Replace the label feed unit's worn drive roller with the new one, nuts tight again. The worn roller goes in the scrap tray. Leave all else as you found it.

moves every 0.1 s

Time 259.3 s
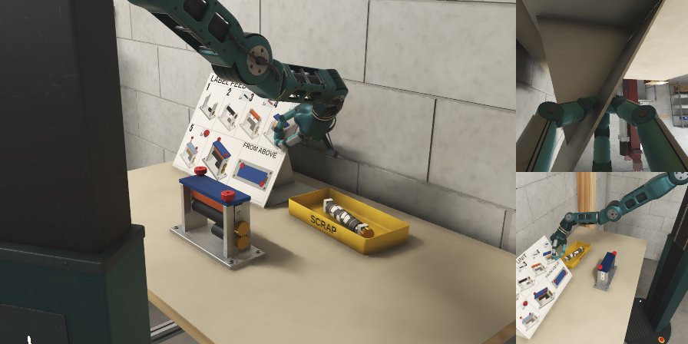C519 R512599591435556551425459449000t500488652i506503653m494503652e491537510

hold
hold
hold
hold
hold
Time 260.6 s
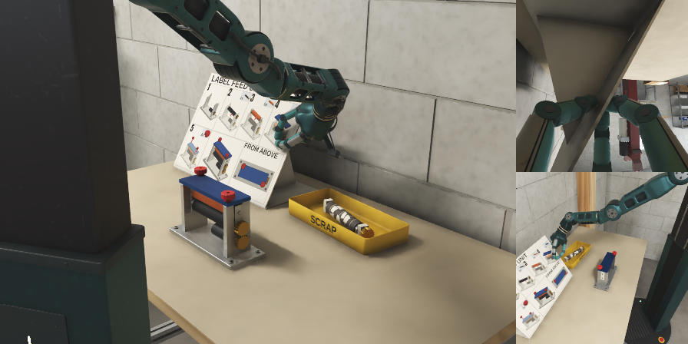C519 R513599591435556551425459449006t500485652i508505653m492505652e492536510

Rt500489499i513508499m490506500
Rt500485500i516509500m485508501
Rt500486500i516509500m485509501
Rt500492501i510506500
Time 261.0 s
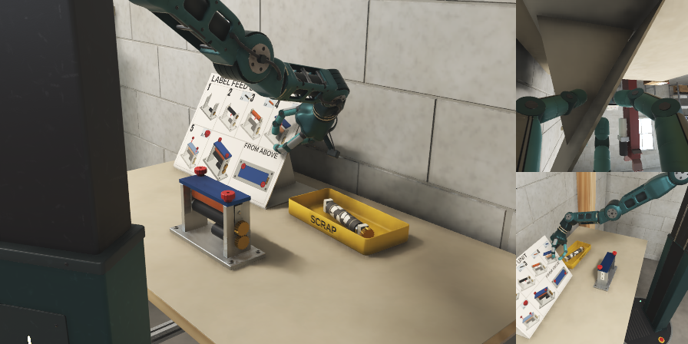C519 R513599591435556551425459449040t500469652i524514652m477513652e492536510

Rt500498500i505503500
hold
Rt500501500
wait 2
R508493494t500499500i501501500m498501500
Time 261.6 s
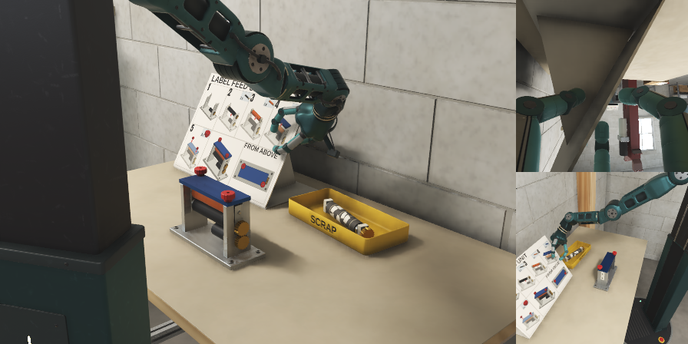C519 R513599591435556551425459449046t500469652i527516652m473515652e492536510

R516486488t500493500i506504500m493504500
R520481482t500487500i511506500m489506500
R519479477t500484500i514508500m486508500
R516477471t500482500i516509500m484509500
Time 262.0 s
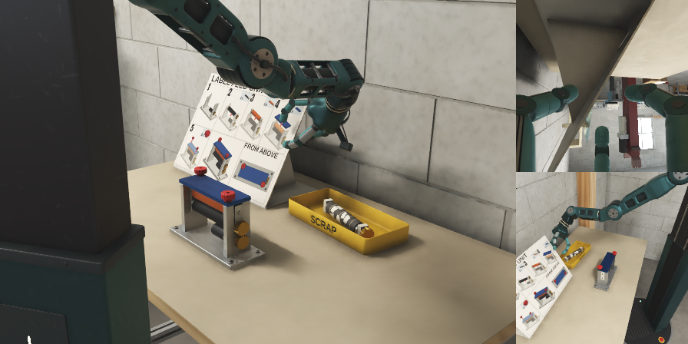C519 R520593585435557551424459449063t500460652i534520653m466520652e494538505

R511476465t500482500i517510500m483510500
R505474460t500482500i517510500m483510500
R502473456t500482500i516510500m484509500
R501474456t500482500i516509500m484509500
